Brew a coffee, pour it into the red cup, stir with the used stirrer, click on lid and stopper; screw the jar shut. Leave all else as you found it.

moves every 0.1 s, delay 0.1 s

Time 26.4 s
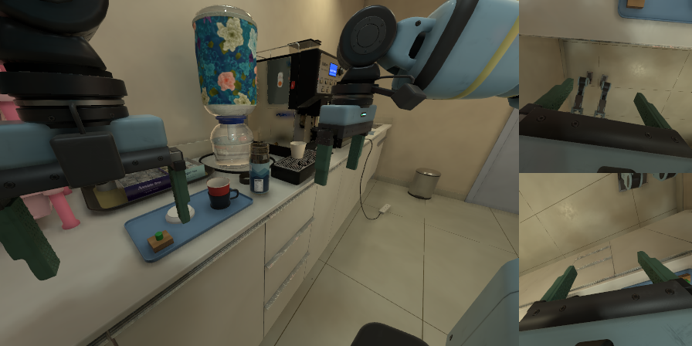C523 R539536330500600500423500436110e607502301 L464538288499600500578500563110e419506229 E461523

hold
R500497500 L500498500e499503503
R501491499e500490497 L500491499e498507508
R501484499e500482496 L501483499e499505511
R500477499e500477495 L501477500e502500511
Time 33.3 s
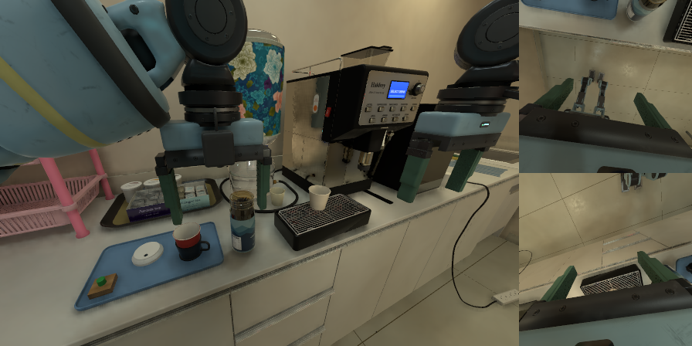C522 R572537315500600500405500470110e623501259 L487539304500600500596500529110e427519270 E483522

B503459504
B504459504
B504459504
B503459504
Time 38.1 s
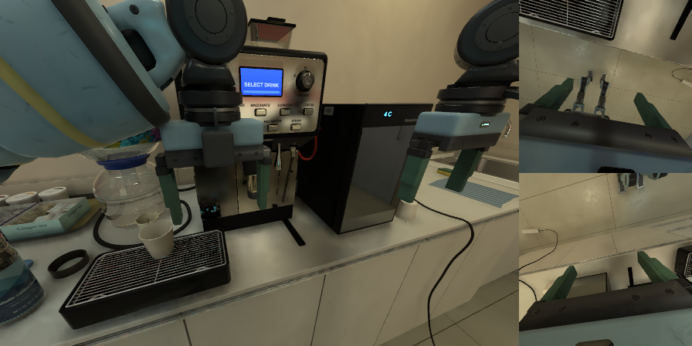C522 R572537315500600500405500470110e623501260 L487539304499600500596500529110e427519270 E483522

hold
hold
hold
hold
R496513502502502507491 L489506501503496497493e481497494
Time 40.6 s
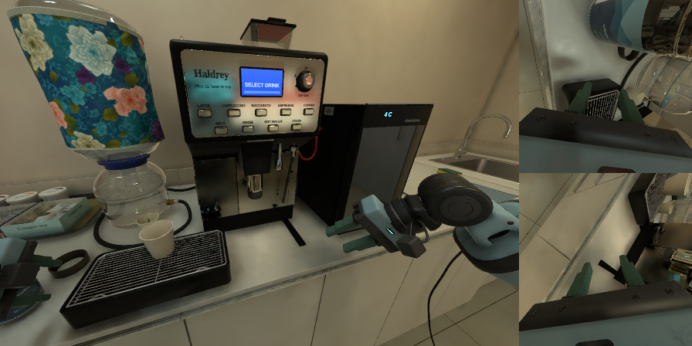C522 R545578331441573533427434516050e633577275 L393585312484580559480439577049e362552214 E483522

R470502511492511500500
R467501510492511499500
R464502509492511499500
R460503508492512500500
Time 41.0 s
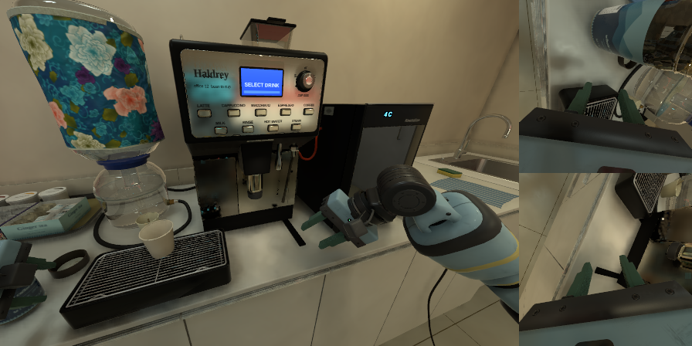C522 R529579337448579533431438538050e615582294 L390586312482580558475440576049e362552213 E483522

R458504508493514500500
R458505508497518500500
R459506507500522500500
R459506506501524500500
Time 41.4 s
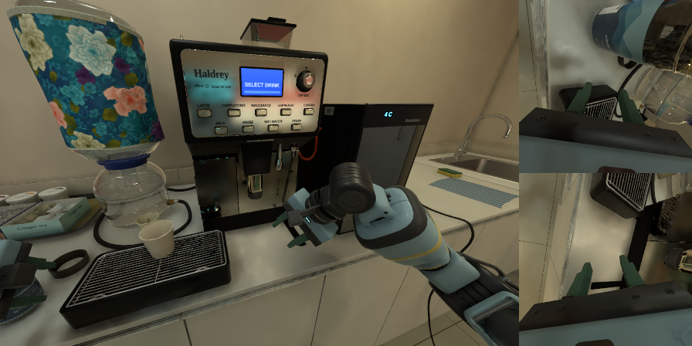C522 R511581340457581541444441558050e594584305 L391586312482580558475440576049e362552213 E483522

R459507505502524500500
R459507504502523500500
R460507503501521500500
R467506502501517500500
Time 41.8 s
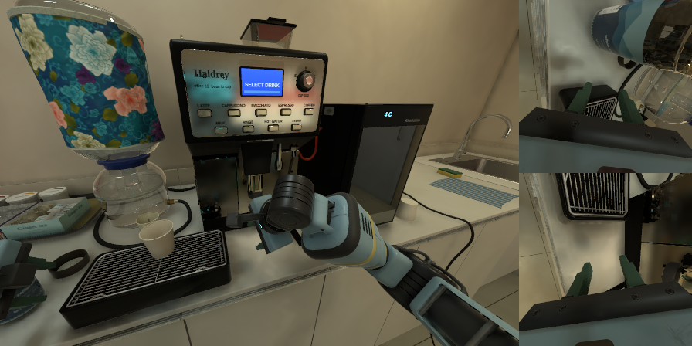C522 R493585342474580554467440573050e571584311 L391586312482580558475440576049e362552213 E483522

R475505501502513500500
R487503500501507500500
R496501500
R500500501500500500500
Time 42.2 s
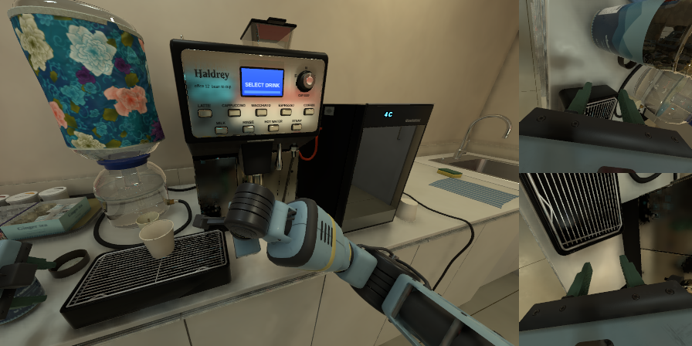C522 R486586342481580558476439576050e561584311 L391586312482580558475440576049e362552213 E483522

hold
R500501501 L500502501
R498509505 L500509506
R496517510e503504499 L500517511
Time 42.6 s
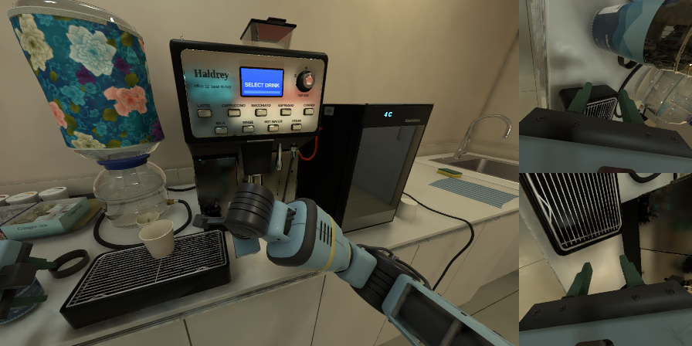C522 R486587344481579558476439576050e561584311 L390588313482580558475439576049e363553214 E483522

R494523513 L501522516
R494524514 L501524517e504505514
R492522511 L503521516
R491517509 L505517513
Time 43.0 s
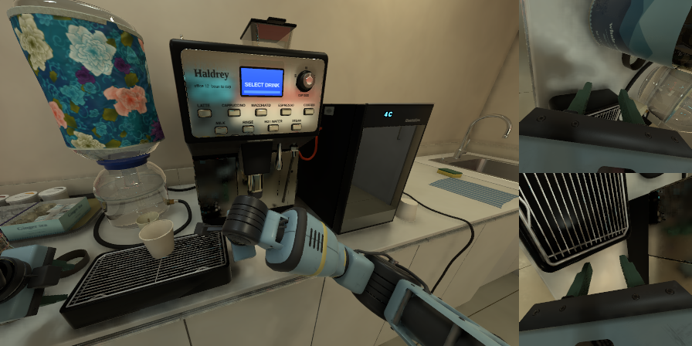C522 R484596348481580558475439576050e562587310 L391596319482580557475440576049e364555218 E483522

R489511503 L509512509
R488505499 L511505507
R488501497 L512501505
R489500497500501500500 L511500504
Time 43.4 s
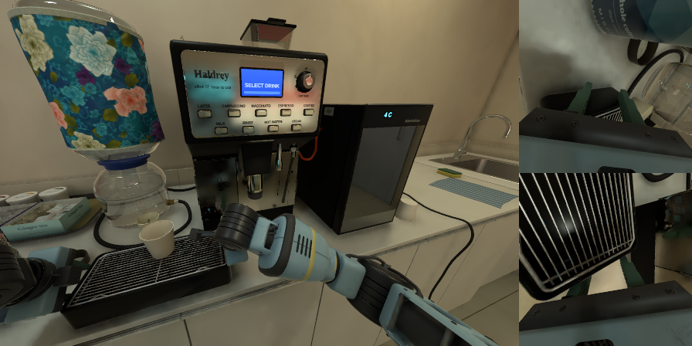C522 R479601350482580558475440576050e558588309 L395600323481580557475440576049e366557224 E483522

R490500496 L511500503500501500500
R490500495
hold
hold
R497493492 L517494500
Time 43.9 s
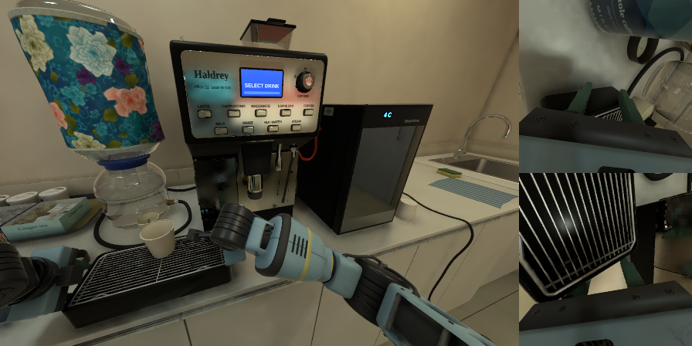C522 R479601350484580558475440576050e557588309 L395600323481580557477440576049e366558225 E483522

R504487490 L524487498
R510483491 L530483499
R514484493e513495503 L534485501e507492519
R520489500e521496503 L540489508e512493528
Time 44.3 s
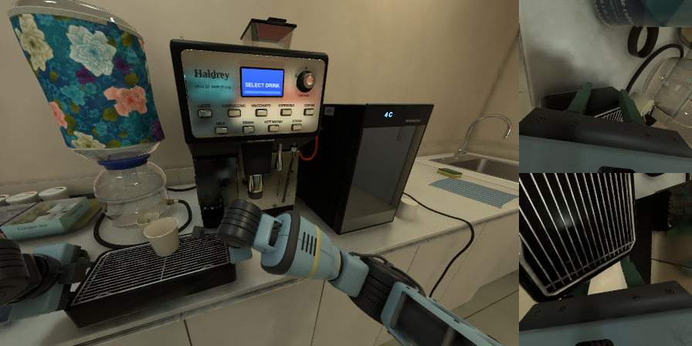C522 R485596349484580558475440576050e563587310 L401596322481580557477440576049e367556227 E483522

R525492507 L545493516e517496536
R528496512 L548496520e522499541
R529497513 L549497521e525499541
R529498513 L549498521e527499540
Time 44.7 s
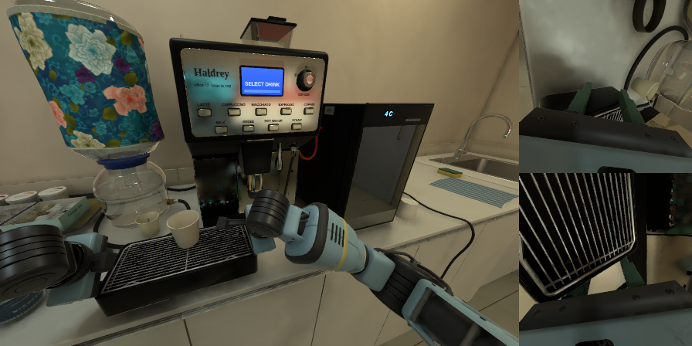C522 R500594354484580558475440576050e577586309 L416594327481580557477440577050e374554241 E483522

R529498513 L549498521e530499539
R529499513 L548499521e531500537
R528497513 L548497521e533499535
R528499513 L548499520e536499534
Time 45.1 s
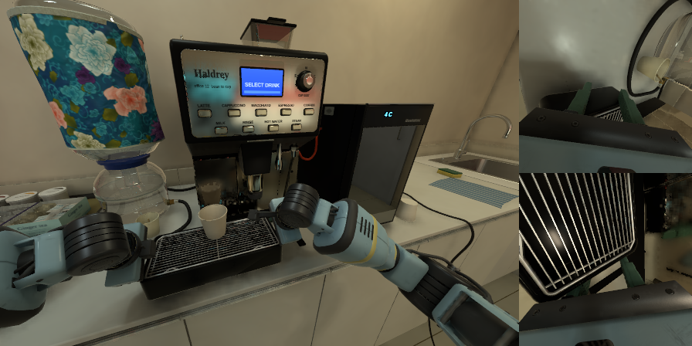C522 R514594361484580558475439576050e588585307 L430594334482580557477440577050e382554251 E483522

R528498513 L548497521e536498531
R528499513 L548498521e539499530
R527499513499500502500 L547498520501499499500e539499527
R521498510 L541497517
